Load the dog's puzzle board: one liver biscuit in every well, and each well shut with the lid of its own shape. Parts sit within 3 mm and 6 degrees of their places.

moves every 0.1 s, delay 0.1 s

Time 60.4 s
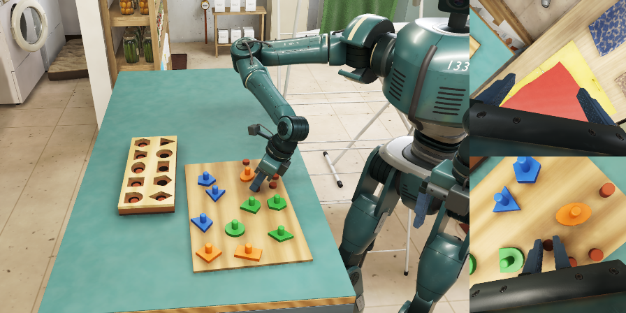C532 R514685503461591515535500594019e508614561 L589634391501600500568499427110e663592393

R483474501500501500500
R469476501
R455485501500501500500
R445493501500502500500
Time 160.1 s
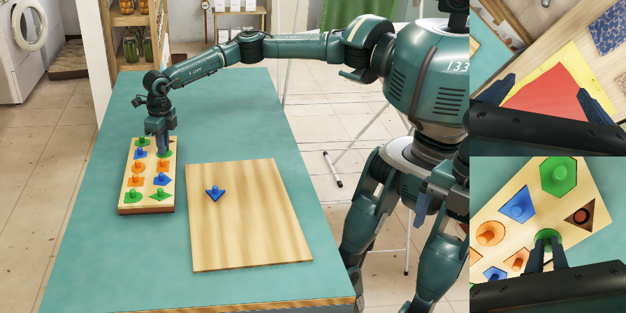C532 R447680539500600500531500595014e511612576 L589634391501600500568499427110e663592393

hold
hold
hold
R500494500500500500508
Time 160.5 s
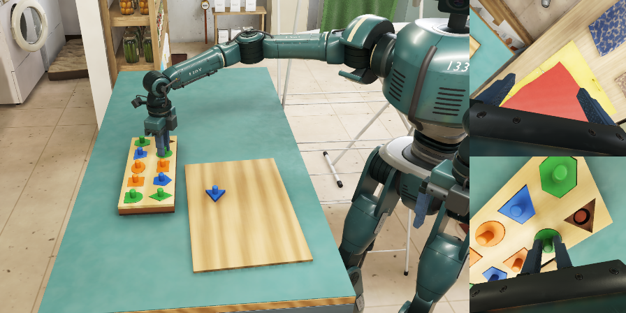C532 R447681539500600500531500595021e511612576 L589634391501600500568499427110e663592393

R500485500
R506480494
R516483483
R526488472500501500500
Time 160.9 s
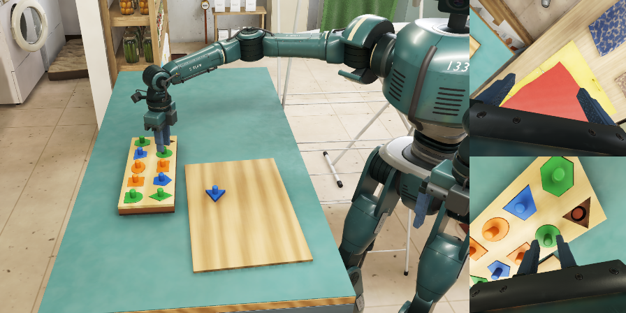C532 R448675538500600500531500595029e512610577 L589634391501600500568499427110e663592393

R533494464
R536498461500501500500e498496497
R537500461500501500500
R538500460500501500500
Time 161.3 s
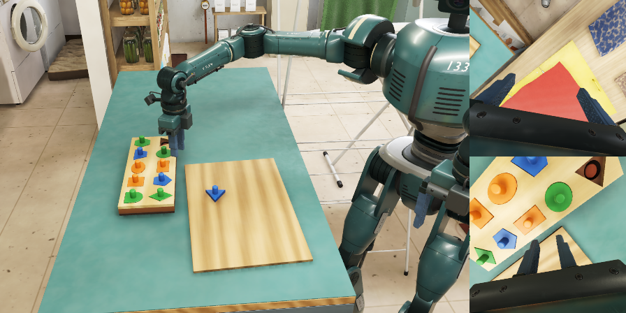C532 R462672523500600500533500595029e512608579 L589634391501600500568499427110e663592393

R537501461500502500500
R535501462
R533503465
R527507472
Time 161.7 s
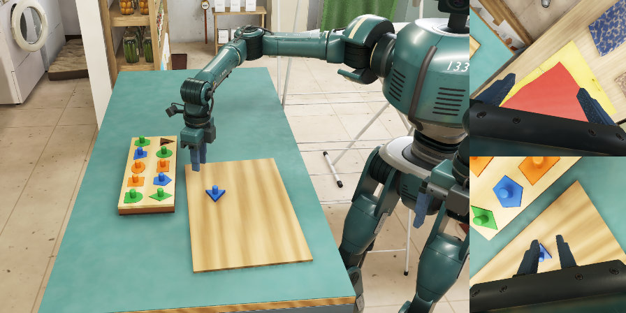C532 R478672506500600500535500594029e510609573 L589634391501600500568499427110e663592393

R520511479500501500500
R512513487
R505511494
R501508498
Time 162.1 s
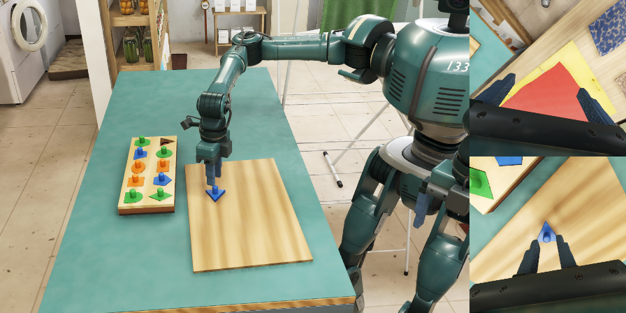C532 R488676496500600500536500593029e509611567 L589634391501600500568499427110e663592393

R500503500
hold
hold
R499505501
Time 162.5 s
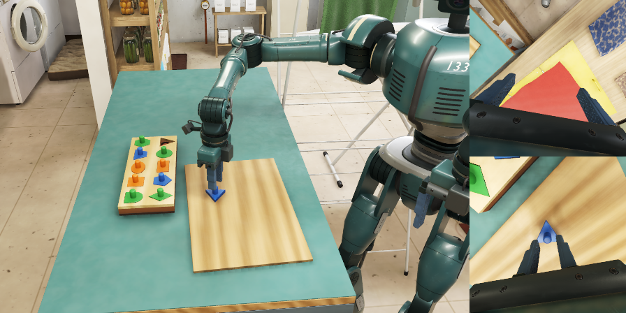C532 R488678496500600500535500594029e509612567 L589634391501600500568499427110e663592393

R499511501
R499512500
R500510500
R500506500
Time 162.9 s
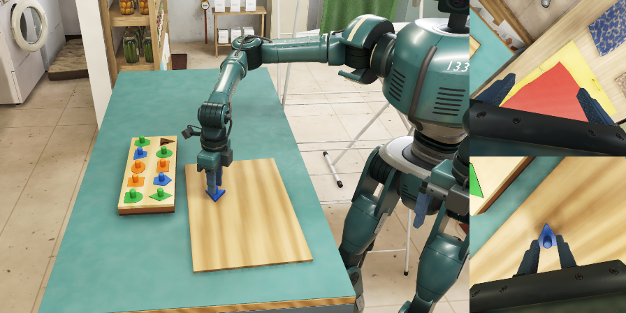C532 R488683496500600500535500594029e509613567 L589634391501600500568499427110e663592393

R500504500
hold
hold
R500500500500500500482
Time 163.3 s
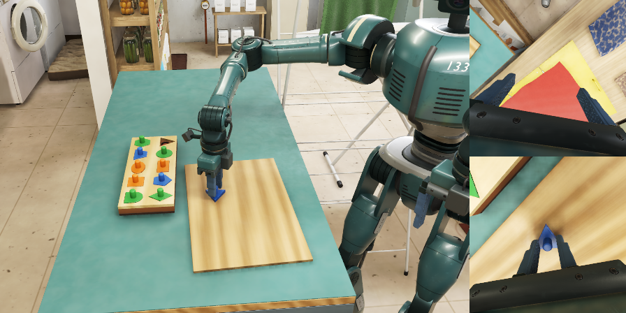C532 R488684496500600500535500594029e509614566 L589634391501600500568499427110e663592393

hold
hold
hold
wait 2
R499489501e500493503
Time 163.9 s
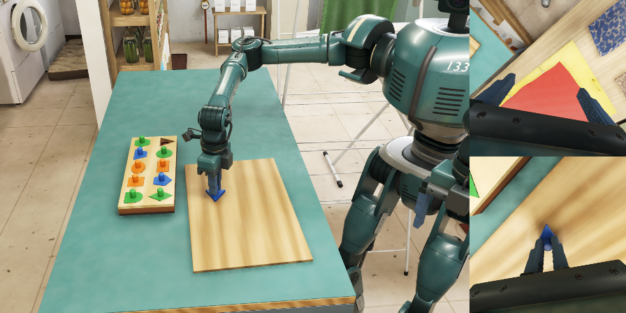C532 R488684496500600500535500594014e509614566 L589634391501600500568499427110e663592393

R498478503e500487506
R493470509499501500500
R487468519500502500500
R478476532500506500500
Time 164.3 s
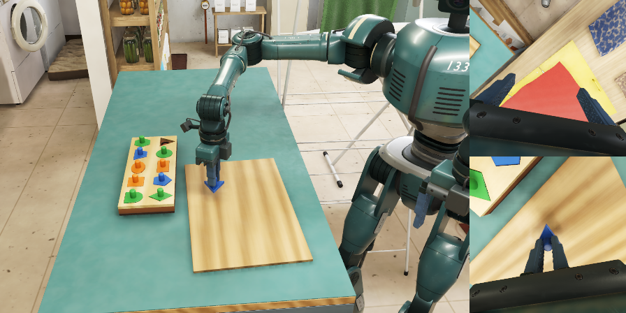C532 R486676498500600500536500593014e509610569 L589634391501600500568499427110e663592393

R470487542500509500500
R466495548500511499500
R466499548500511499500
R467500547500510500500
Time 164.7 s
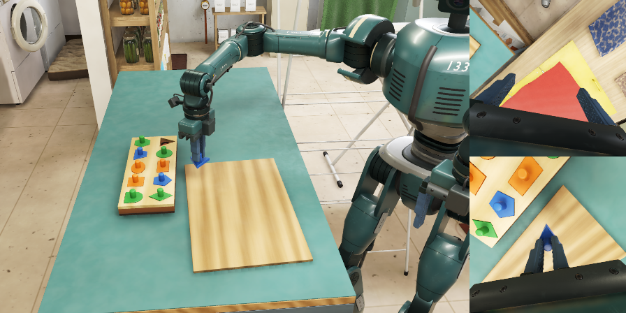C532 R474669515500600500547500588014e512607580 L589634391501600500568499427110e663592393

R466500548501510501500
R466500548501511500500
R467500547500511500500
R470502544500509500500
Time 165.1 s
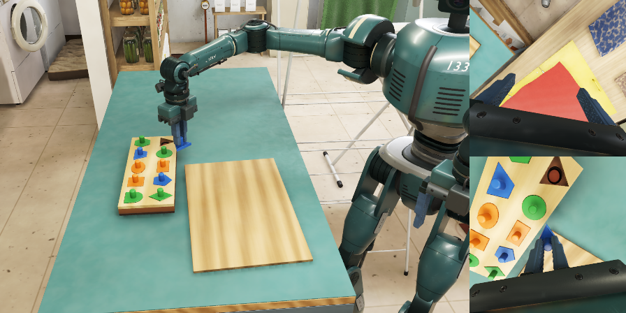C532 R459669536500600500561500579014e515607586 L589634391501600500568499427110e663592393

R474504539500508500500
R479509530500507501500
R485513520501505501500
R492513510
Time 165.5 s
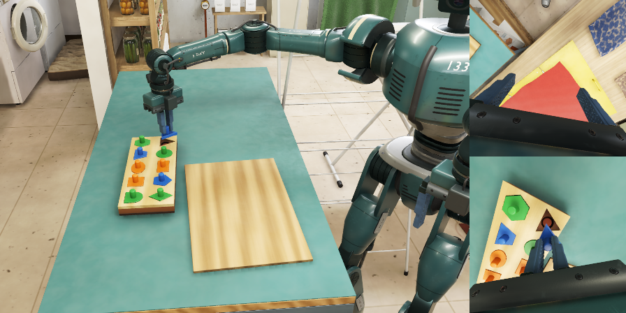C532 R448671554500600499571500571014e515608586 L589634391501600500568499427110e663592393

R497510503
R500506501
hold
hold
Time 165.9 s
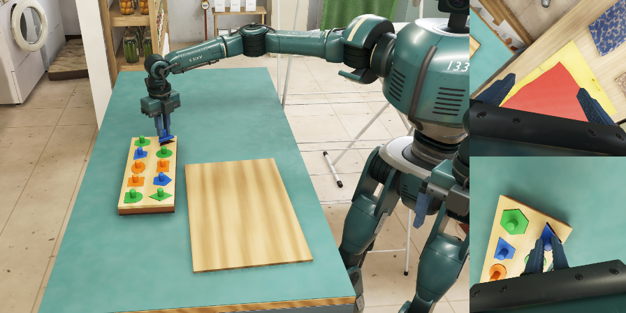C532 R445675556500600500572500569014e514610585 L589634391501600500568499427110e663592393

hold
R501504499
R502509499
R501510499
R500508499e498499497
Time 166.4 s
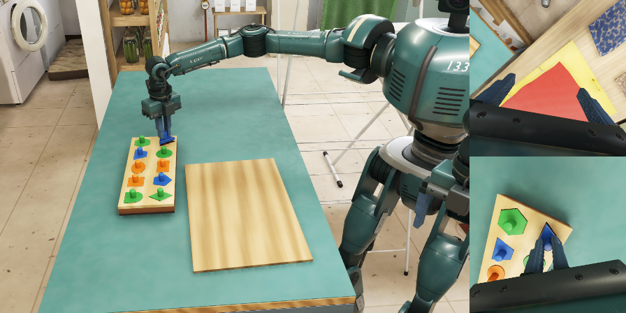C532 R446677556500600500572500569014e515610585 L589634391501600500568499427110e663592393

R500507499
R500505499
hold
hold
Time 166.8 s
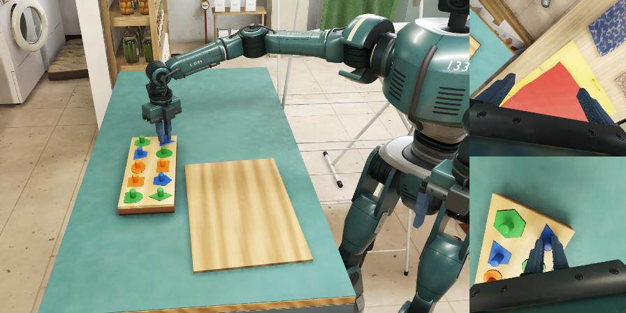C532 R446680556500600500572500569014e514610584 L589634391501600500568499427110e663592393

hold
R500500500
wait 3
R500500500500500500507
hold
hold
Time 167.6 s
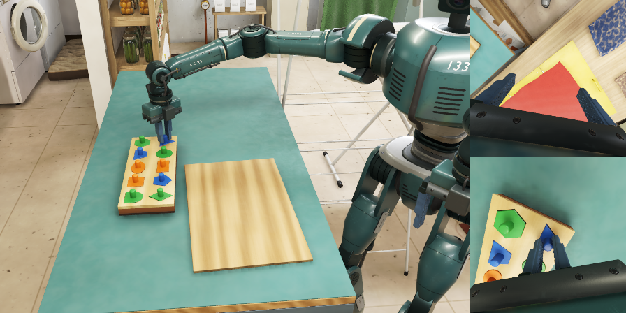C532 R446680556500600500572500569021e514610584 L589634391501600500568499427110e663592393

hold
R500497500500500500508
R501487500
R502476500500500500520
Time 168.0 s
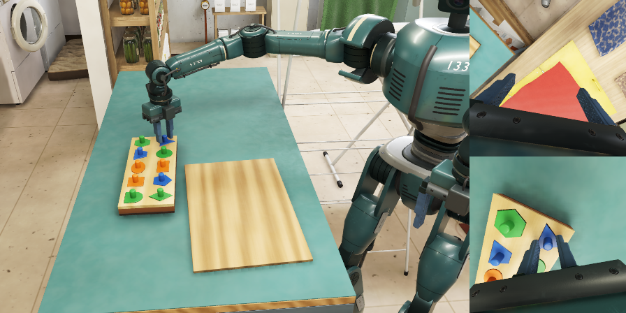C532 R446679556500600500572500569029e514610584 L589634391501600500568499427110e663592393

R506467500
R513461500
R523459500
R533462500
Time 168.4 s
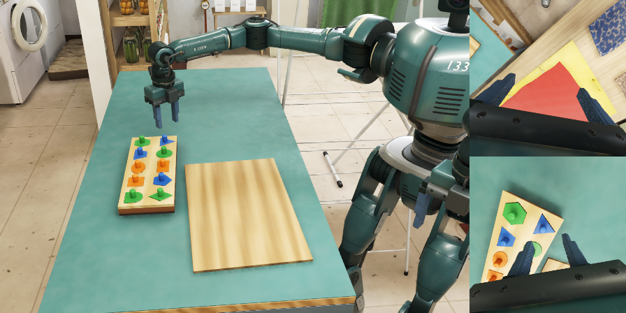C532 R450664556500600500572500569050e517606589 L589634391501600500568499427110e663592393

R542466500
R544473500
R538481500
R528489500
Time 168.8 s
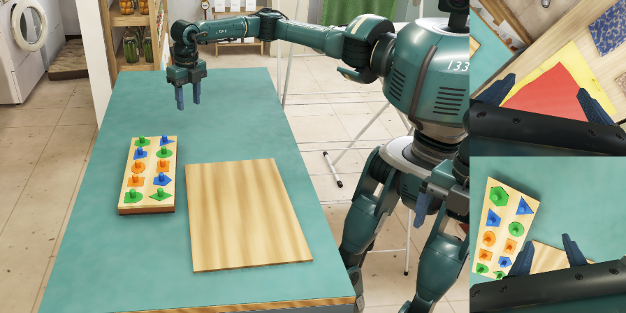C532 R468650556499600500572500570050e525604602 L589634391501600500568499427110e663592393

R514496500
hold
hold
hold
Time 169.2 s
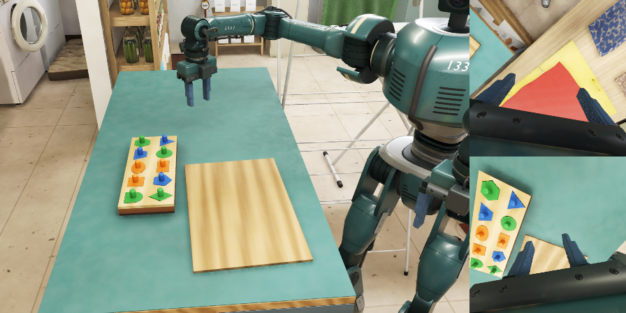C532 R474648556500600500572500569050e529604606 L589634391501600500568499427110e663592393

hold
hold
hold
hold
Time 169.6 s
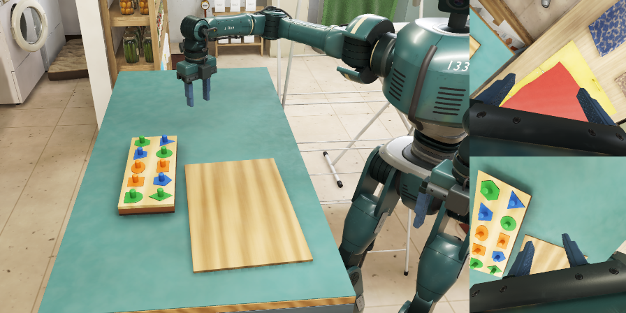C532 R474648556500600500572500569050e529604606 L589634391501600500568499427110e663592393

hold
hold
hold
hold
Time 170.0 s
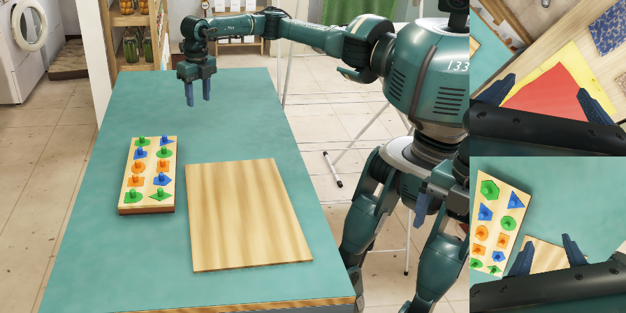C532 R474648556500600500572500569050e529604606 L589634391501600500568499427110e663592393

done
